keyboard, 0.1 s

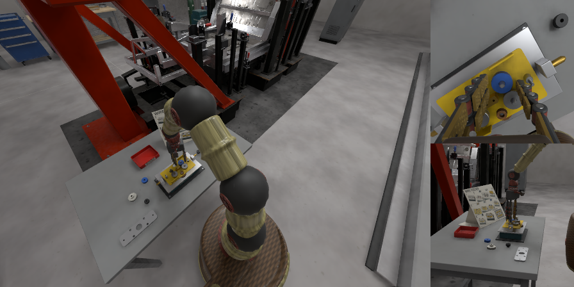R -224 805 521, 0 100 0, 96 1 26, 47. Base. Camera 923, 0 77 63, 100 0 0

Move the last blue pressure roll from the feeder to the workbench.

> f4
